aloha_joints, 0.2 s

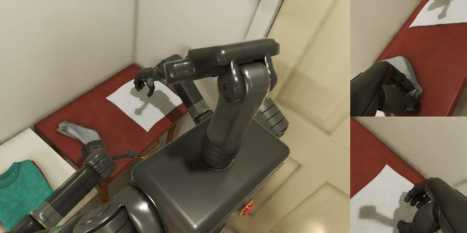R joints 23 15 0 100 22 -85 -8, 520 -262 846, 0 0 -100, 98 21 0, 38, tips 15 20 124, 21 73 126, 4 73 125, -13 74 122, -27 75 109. L joints 37 36 -74 123 7 -73 61, 368 47 797, 9 -3 -100, -93 35 -10, 3, tips 15 -36 125, 21 -55 126, 4 -52 126, -12 -49 122, -28 -53 110. Torso joints 309. Base. Camera -116 290 1699, 41 -51 -76, -66 -74 14
[0.641, 0.621, -1.295, 2.141, 0.119, -1.280, 1.060, 0.03, 0.015, -0.036, 0.125, 0.021, -0.055, 0.126, 0.004, -0.052, 0.126, -0.012, -0.049, 0.122, -0.028, -0.053, 0.110, 0.403, 0.262, -0.002, 1.749, 0.380, -1.476, -0.138, 0.40, 0.015, 0.020, 0.124, 0.021, 0.073, 0.126, 0.004, 0.073, 0.125, -0.013, 0.074, 0.122, -0.027, 0.075, 0.109, 0.309, 0.000, 0.000, 0.000]

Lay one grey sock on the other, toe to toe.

[0.672, 0.610, -1.284, 2.136, 0.204, -1.319, 1.044, 0.00, 0.015, -0.044, 0.124, 0.021, -0.049, 0.125, 0.004, -0.047, 0.125, -0.012, -0.047, 0.122, -0.027, -0.049, 0.110, 0.404, 0.262, -0.002, 1.749, 0.380, -1.476, -0.138, 0.39, 0.015, 0.020, 0.125, 0.021, 0.073, 0.126, 0.004, 0.074, 0.126, -0.013, 0.073, 0.121, -0.027, 0.076, 0.109, 0.309, 0.000, 0.000, 0.000]
